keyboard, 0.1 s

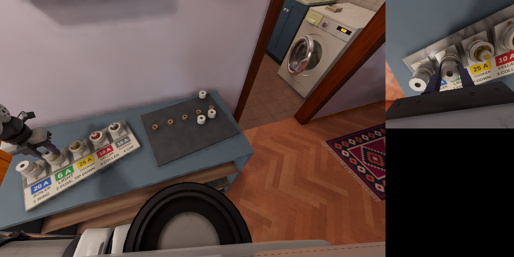R -553 536 275, 0 100 0, 90 0 44, 39. Base. Camera 1423, 0 80 60, 100 0 0

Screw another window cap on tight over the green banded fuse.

> e13 x9
